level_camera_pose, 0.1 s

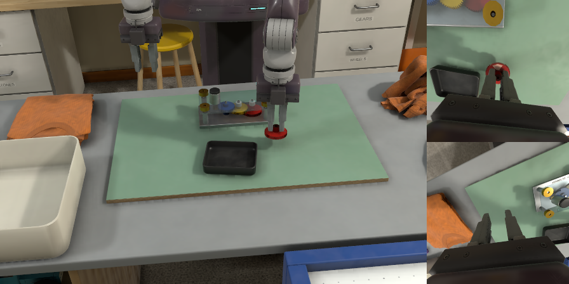R -197 580 1127, 1 100 0, 99 -1 -12, 32. L 118 663 961, -1 100 -4, 99 1 -10, 15. Base. Camera 1493, -3 59 80, 100 5 0
R451645532501600500599499488032 L530666490499600496599501490015 B500500500

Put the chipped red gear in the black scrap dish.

L518665484497600494599502490011
